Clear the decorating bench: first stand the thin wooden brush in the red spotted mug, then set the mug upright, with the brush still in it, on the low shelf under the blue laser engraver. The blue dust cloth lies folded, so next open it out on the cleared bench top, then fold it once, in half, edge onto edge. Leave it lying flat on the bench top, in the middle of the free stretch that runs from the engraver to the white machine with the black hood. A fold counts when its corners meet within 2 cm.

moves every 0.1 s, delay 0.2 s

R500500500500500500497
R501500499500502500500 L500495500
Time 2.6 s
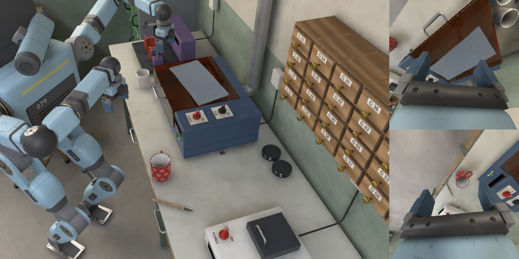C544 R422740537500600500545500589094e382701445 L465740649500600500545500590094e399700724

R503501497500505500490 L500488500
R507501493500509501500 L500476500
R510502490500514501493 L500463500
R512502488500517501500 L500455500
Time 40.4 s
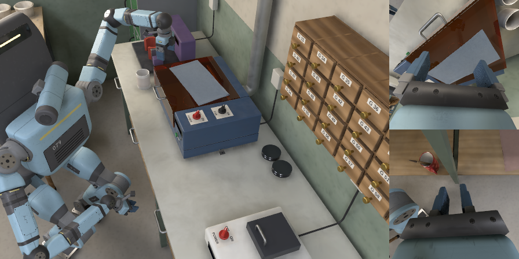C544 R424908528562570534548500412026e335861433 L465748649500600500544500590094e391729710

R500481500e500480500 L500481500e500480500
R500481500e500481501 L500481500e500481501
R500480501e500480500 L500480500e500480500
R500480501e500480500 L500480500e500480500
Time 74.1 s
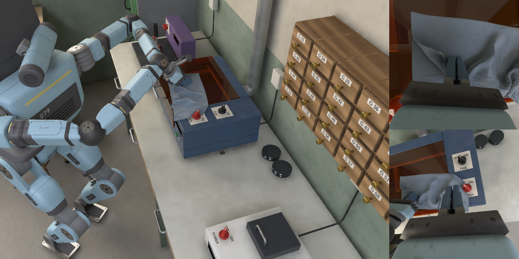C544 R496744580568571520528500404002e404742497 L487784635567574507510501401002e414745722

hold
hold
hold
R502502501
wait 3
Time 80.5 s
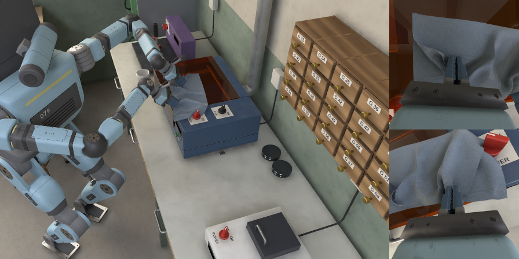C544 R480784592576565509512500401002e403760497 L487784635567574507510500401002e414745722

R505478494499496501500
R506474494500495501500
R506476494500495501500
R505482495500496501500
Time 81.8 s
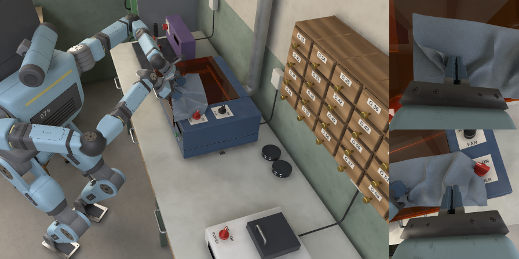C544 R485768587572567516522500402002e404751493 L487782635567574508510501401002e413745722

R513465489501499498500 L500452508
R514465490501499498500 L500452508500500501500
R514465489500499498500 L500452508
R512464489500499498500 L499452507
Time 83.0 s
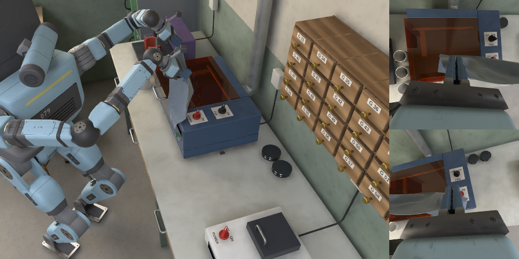C544 R494722568578559523528500404002e401730481 L481723634569572507510500400002e423733715

R489472464501498496500 L484471463501500497500
R491476463501499496500 L486476461500500498500
R495482461501499496500 L490483460500499498500
R498487458501500497500 L494488458500500498500e517468468
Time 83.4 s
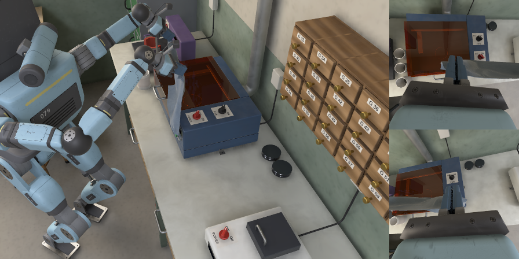C544 R490709552580553527532500405002e397727467 L474709619572569508511500401002e434720703

R502494456501501497500 L499494455500500498500e509461470
R506499455501502497500 L502499454500500498500e504458470
R509505453500504497500 L506505453e505464467
R512510452500505498500 L509510452e511475462
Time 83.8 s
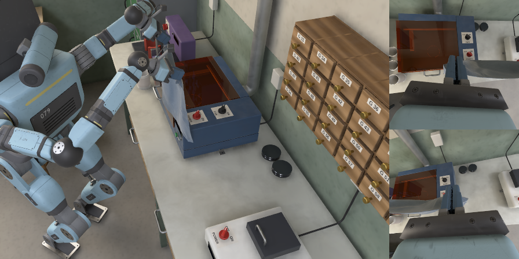C544 R489704533583548527531500405002e391730454 L472705599574567509512500401002e440704688

R514514451501505498500 L512513451500500499500e516484458
R516515450501505497500 L514515450e517489455
R515514450500505497500 L513515449e516492454
R514514451500505498500 L512515450500501499500e514494454
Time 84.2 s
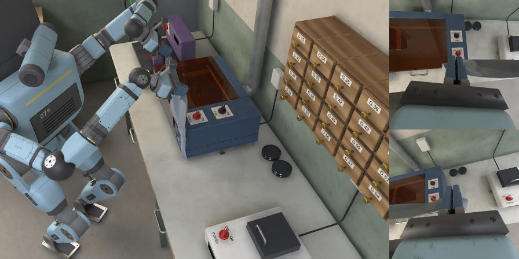C544 R495708512587545521524500403002e386736445 L476709578574566509512500401002e446695669

R514514450500505498500 L512515450
R515515450501505497500 L513515450
R516515452501505497500 L514515451499500499500
R517514454500505497500 L516515454
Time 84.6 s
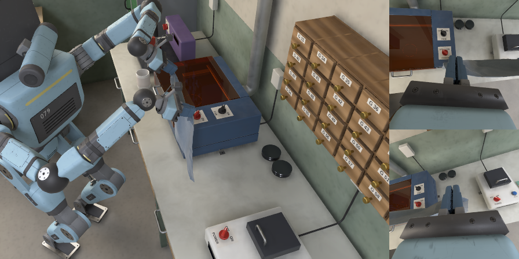C544 R502715489590542515517499401002e382742438 L482716555575566509512501401002e452693648

R520513463500506496500 L520513463500501499500e505504464
R525511473500506495500 L525512473500501499500e504505473
R532510485500507495500 L532511485e505509484
R538509495500508494500 L539510495500500499500e505510493
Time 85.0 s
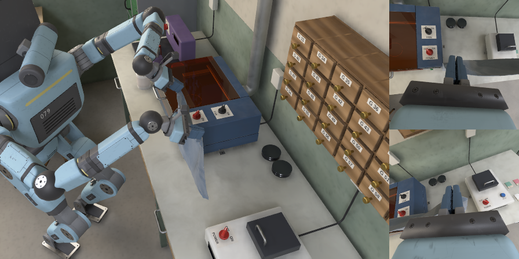C544 R511721471593537508509500400002e382745438 L490722537576565509512500401002e455695631

R544508506500508492500 L546508506500500498500e507514502
R547507513500508491500 L549507513e509519508
R546509516499508492500 L548510516500500498500
R541514516499507494500 L543515516
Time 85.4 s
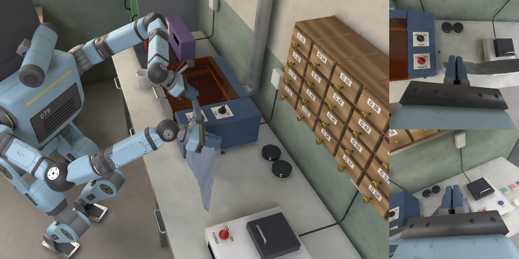C544 R528725469596527498498500400002e392744454 L508726535577563509512500401002e458701630

R525528510500505498500 L527529511
R509543504501503503500 L510543505500499501500
R502551499501501506500 L501551500e507519501
R499553499501500507500 L498553499500499501500
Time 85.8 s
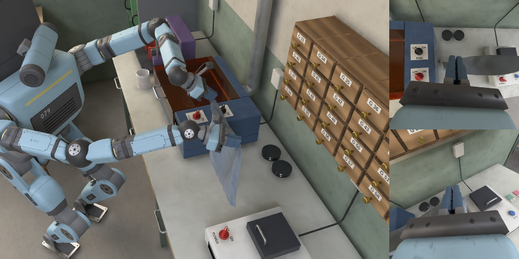C544 R542735474597522489489499401002e399745471 L522736540578562509512500401002e461709632

R495553500501499507500 L495552500499498502500
R491551498501499508500 L490551498499498502500
R485549494501499509500 L483549495500498502500
R479546492501498509500 L477546492500498503500e504517490
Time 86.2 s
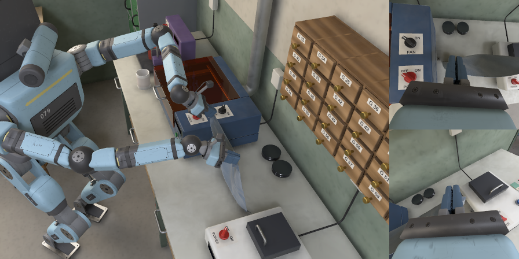C544 R541759474594532489489500401002e398756469 L521760540576564511515499401002e464719631

R473544490501497509500 L472543491500498503500e503515488
R470543490501497510500 L469542490500498503500e503518486
R469542490501496510500 L468542490499498503500e502518485
R469541490500495510500 L468541490499497503500
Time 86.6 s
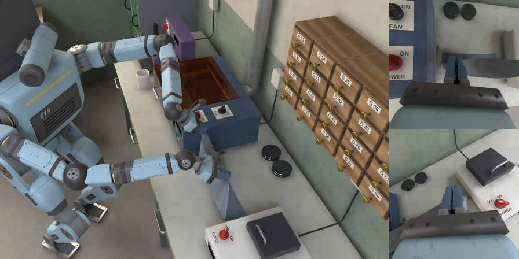C544 R531779470589545493492499400002e390768456 L510780536573567513518500402002e466727626

R468539490500493509500 L467539490500498503500
R468537490500491508500 L467536489500499503500
R468535490499488508500 L467534489499499503500
R468533491499486508500 L467533489
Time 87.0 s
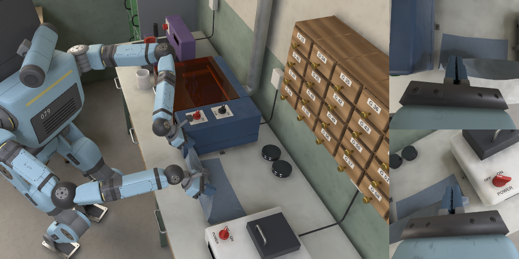C544 R517797465582557500501499400002e380777443 L496798532570570515521500402002e466736619

R467532491499485507500 L466532489500499502500
R467530490499484506500 L466530489e497517479
R467529490499483506500 L466529489500499501500e496515479
R467528491499482506500 L467529490500499502500
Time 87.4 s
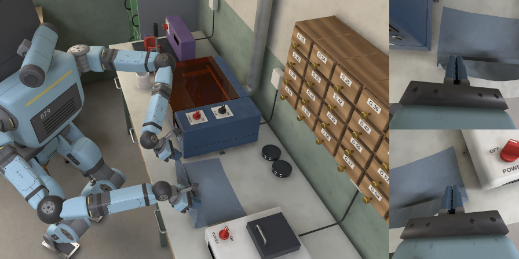C544 R502812461574566515522498403002e369782433 L481813526567573515522500402002e466744610

R467530491499483506500 L468529490
R470527491499485505500 L470527490499499502500
R476525493499489504500 L476525492
R484521495499494503500 L484521495
